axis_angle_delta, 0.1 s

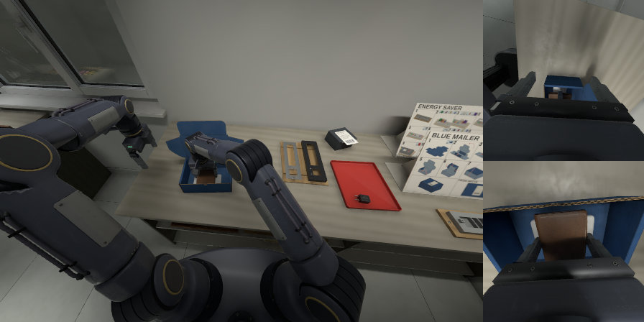R 507 176 857, 0 0 -100, -3 100 0, 88. L 500 386 1015, 2 0 -100, 100 2 2, 110. Base. Head 0 50. Camera 50 2 1515, 64 0 -77, 0 -100 0

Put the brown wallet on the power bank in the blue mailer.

right position: 0.0 0.0 -1.8; rotation: 0.97 0.25 -0.03 0.2; gripper: 7.8
left rotation: 0.99 0.16 0.00 0.1
base: 0.0 0.0 0.0
head: 0.1 0.0
